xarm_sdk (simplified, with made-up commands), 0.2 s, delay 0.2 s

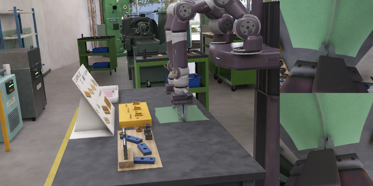R 338 -86 13, -1 0 -100, 100 2 -1, 11. L 335 115 14, -1 0 -100, -100 -2 1, 13. Base. Camera 570 1560 506, -3 -97 -24, -100 4 -6
right.set_servo_cartesian([338.3, -85.7, 13.5, -179.6, 0.1, 90.9])
right.set_gripper_position(102)
left.set_servo_cartesian([335.4, 114.9, 13.6, 179.5, -0.1, -88.8])
left.set_gripper_position(120)
base.move(0.0, 0.0, 0.0)

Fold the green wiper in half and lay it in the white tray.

right.set_servo_cartesian([336.6, -86.0, 11.8, -179.6, 0.0, 90.9])
right.set_gripper_position(71)
left.set_servo_cartesian([333.8, 115.5, 11.0, 179.6, 0.1, -89.0])
left.set_gripper_position(55)
base.move(0.1, 0.0, 0.0)
